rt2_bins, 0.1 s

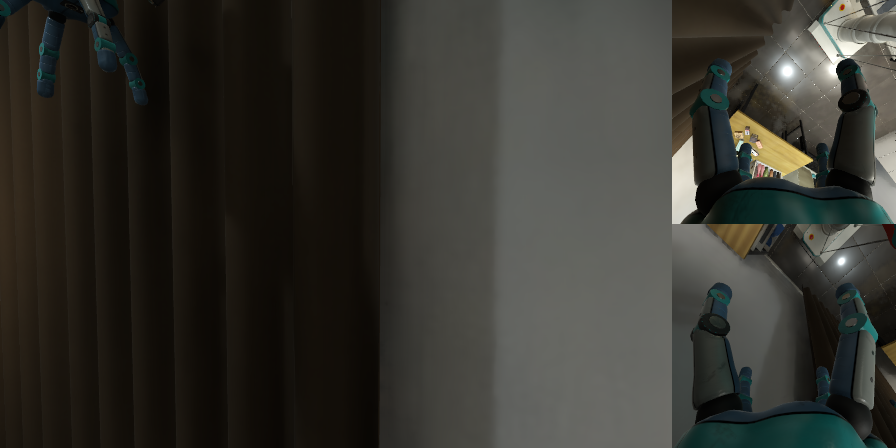R 411 -3 698, 9 -5 -99, 3 100 -5, 126, tips 0 -73 123, 72 0 123, 0 72 123, -72 0 123. L 329 480 585, 0 0 -100, 0 -100 0, 126, tips 0 73 123, 73 0 123, 0 -73 123, -73 0 123. Base. Head 30 2. Camera 156 45 433, 87 50 -4, 50 -87 0

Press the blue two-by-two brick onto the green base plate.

0 128 128 128 128 128 128 0 128 128 128 128 128 128 128 128 128 128 128 128 128 128 128 128 128 128 0 128 128 128 128 128 128 128 128 128 128 128 128 128 127 131 128 128
